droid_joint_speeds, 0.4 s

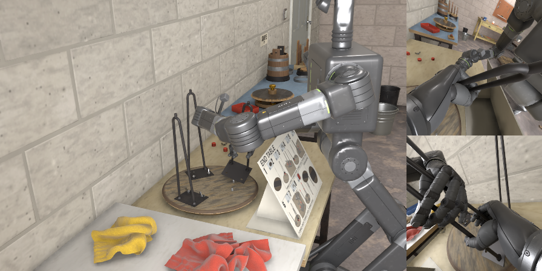R joints -30 16 -3 126 59 -27 15, 323 -114 151, 31 83 -47, 95 -24 19, 34, tips 16 13 123, 21 64 123, 4 59 121, -12 67 121, -27 89 109. L joints 71 8 -90 74 136 -83 -23, 263 -78 242, -82 23 -53, 24 97 4, 0, tips 13 -43 121, 21 -46 124, 4 -45 125, -12 -56 120, -26 -88 109. Torso joints 331. Base. Camera 381 1360 818, 5 -93 -37, -100 -4 -4

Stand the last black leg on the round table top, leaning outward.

[0.00, 0.00, 0.00, 0.00, 0.00, 0.00, 0.00, 0.80, 0.000, 0.000, 0.000, 0.000, 0.000, 0.000, 0.000, 0.000, 0.000, -0.002, 0.004, 0.001, 0.000, 0.000, 0.000, 0.00, 0.00, 0.00, 0.00, 0.00, 0.00, 0.00, 0.57, -0.013, 0.154, 0.058, 0.012, -0.152, 0.040, -0.005, -0.128, 0.024, -0.003, -0.080, 0.010, 0.002, -0.022, -0.005, 0.000, 0.000, 0.000, 0.000]
